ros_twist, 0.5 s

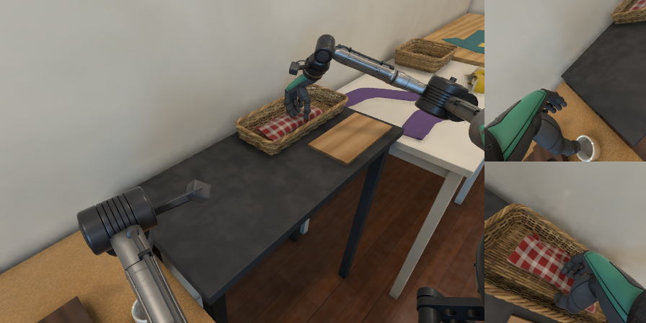R 582 -454 896, -22 11 -97, 86 -45 -25, 40, tips 15 20 124, 21 74 125, 4 74 126, -13 75 122, -28 77 109. L 675 194 949, 0 0 -100, -82 57 -1, 72, tips 15 -3 125, 21 -91 125, 4 -90 125, -12 -91 122, -28 -92 108. Base. Camera 378 420 1396, 33 -71 -61, -91 -41 -2

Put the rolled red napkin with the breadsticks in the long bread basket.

right_twist: {linear: {x: 0.000, y: 0.000, z: -0.005}, angular: {x: 0.00, y: 0.00, z: 0.00}}
right_gripper: {position: 0.040}
right_thumb: {thumb_x: 0.000, thumb_y: 0.000, thumb_z: 0.000}
right_index: {index_x: 0.000, index_y: 0.002, index_z: 0.000}
right_middle: {middle_x: 0.000, middle_y: 0.000, middle_z: 0.000}
right_ring: {ring_x: 0.000, ring_y: 0.000, ring_z: 0.000}
right_little: {little_x: 0.000, little_y: 0.000, little_z: 0.000}
left_twist: {linear: {x: 0.000, y: 0.000, z: 0.000}, angular: {x: 0.00, y: 0.00, z: 0.00}}
left_gripper: {position: 0.072}
left_thumb: {thumb_x: 0.000, thumb_y: 0.000, thumb_z: 0.000}
left_index: {index_x: 0.000, index_y: 0.000, index_z: 0.000}
left_middle: {middle_x: 0.000, middle_y: 0.000, middle_z: 0.000}
left_ring: {ring_x: 0.000, ring_y: 0.000, ring_z: 0.000}
left_little: {little_x: 0.000, little_y: 0.000, little_z: 0.000}
cmd_vel: {linear: {x: 0.000, y: 0.000}, angular: {z: 0.000}}
